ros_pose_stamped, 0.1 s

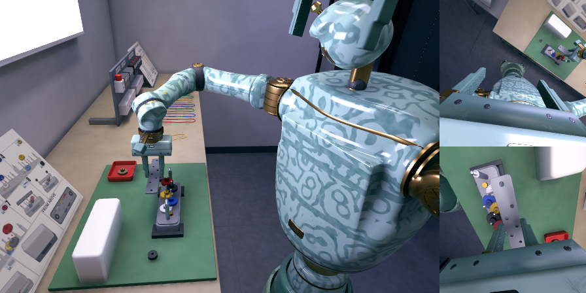R 449 -322 145, 1 -1 -100, 94 -35 1, 33. L 298 107 595, 17 0 -99, 0 -100 0, 110. Base. Camera 594 389 631, -40 -78 -48, -90 44 4
right_pose: {position: {x: 0.4490, y: -0.3216, z: 0.1455}, orientation: {x: 0.821, y: 0.571, z: 0.003, w: 0.006}}
right_gripper: {position: 0.0331}
left_pose: {position: {x: 0.2980, y: 0.1075, z: 0.5945}, orientation: {x: 0.996, y: 0.002, z: 0.086, w: 0.000}}
left_gripper: {position: 0.1100}
base: {forward: 0.0000, left: 0.0000, turn_left: 0.000}

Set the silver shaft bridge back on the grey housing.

right_pose: {position: {x: 0.4331, y: -0.3032, z: 0.1443}, orientation: {x: 0.821, y: 0.571, z: 0.002, w: 0.002}}
right_gripper: {position: 0.0233}
left_pose: {position: {x: 0.2983, y: 0.1071, z: 0.5945}, orientation: {x: 0.996, y: 0.002, z: 0.086, w: 0.000}}
